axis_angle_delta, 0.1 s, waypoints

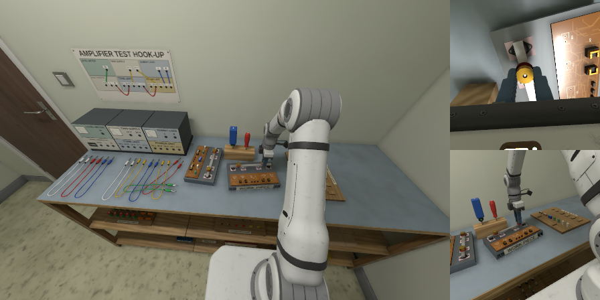R 608 -19 75, 0 -1 -100, -100 0 0, 23. Base. Camera 6 157 717, 73 6 -68, 9 -100 0

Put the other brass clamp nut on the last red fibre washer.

rotation: 0.00 -0.02 -1.00 23.6; gripper: 1.3
base: 0.0 0.0 -0.1
